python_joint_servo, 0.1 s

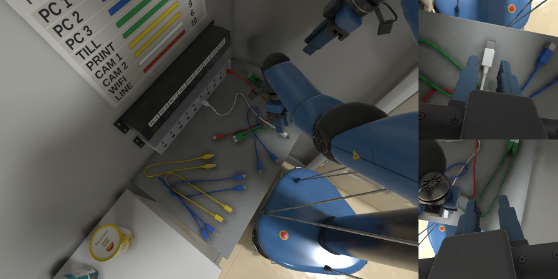R joints 21 -17 140 18 -99 -32, 384 -259 1056, 46 15 -87, 31 -95 0, 28. L joints -46 32 40 9 -96 -135, 348 -110 843, -40 19 -90, 4 98 19, 28. Torso joints 804. Base. Camera 308 269 1464, 34 -29 -90, -81 -57 -13
right.servo_j([0.363, -0.299, 2.444, 0.313, -1.730, -0.560])
right.gripper.move(0.028)
left.servo_j([-0.803, 0.552, 0.700, 0.155, -1.679, -2.358])
left.gripper.move(0.028)
torso.move(0.804)
base.move(0.000, 0.000, 0.000)

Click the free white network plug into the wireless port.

left.servo_j([-0.809, 0.606, 0.538, 0.150, -1.592, -2.411])
